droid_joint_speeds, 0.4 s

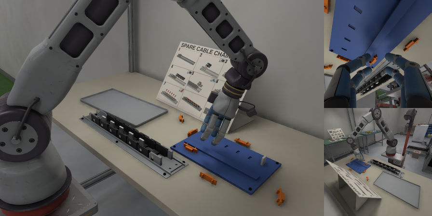R joints 26 33 100 10 63 112, 760 -180 927, -18 26 -95, -81 -59 -1, 31, tips 18 -23 147, 18 24 146, -18 24 146, -18 -24 146. Torso joints 378. Base. Camera 154 -574 1341, 64 64 -42, 71 -70 3

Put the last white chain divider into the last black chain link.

[0.32, 0.47, -0.87, 0.29, 0.40, 0.66, 0.75, 0.000, 0.000, 0.000, 0.000, 0.000, 0.000, 0.000, 0.000, 0.000, 0.000, 0.000, 0.000, 0.000, 0.000, 0.000, 0.000]
